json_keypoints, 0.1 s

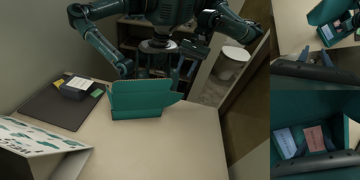R 457 -317 22, 13 -1 -99, -4 -100 1, 54. L 449 -65 201, 21 -29 -93, -72 -69 6, 40. Base. Camera 895 -370 529, -73 15 -67, 17 98 4
{"right": {"points": [440.6, -315.8, 140.7, 458.3, -280.3, 21.5, 455.1, -354.2, 22.0]}, "left": {"points": [424.5, -29.7, 313.1, 428.0, -85.6, 202.9, 470.9, -44.4, 199.5]}, "base": [0.0, 0.0, 0.000]}

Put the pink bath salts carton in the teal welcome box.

{"right": {"points": [440.6, -315.9, 140.8, 458.6, -272.9, 21.6, 454.7, -361.8, 22.2]}, "left": {"points": [424.3, -30.0, 313.0, 427.7, -85.9, 202.7, 470.8, -44.6, 199.3]}, "base": [0.0, -0.1, 0.000]}
